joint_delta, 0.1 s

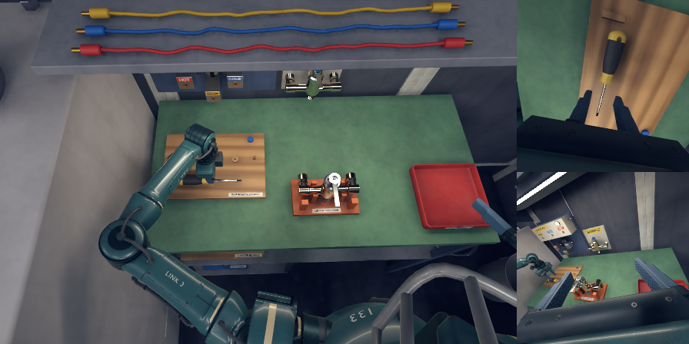R joints 37 57 9 144 -102 76 33, 392 -201 386, 79 54 -29, 53 -84 -12, 110. L joints 102 72 -111 89 -86 80 118, 452 452 88, -1 0 -100, 98 19 -1, 40. Torso joints 418. Base. Camera 88 240 994, 40 7 -91, 19 -98 1

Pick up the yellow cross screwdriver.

R499500500500500500500500 L490513502478497489476500 B500500500
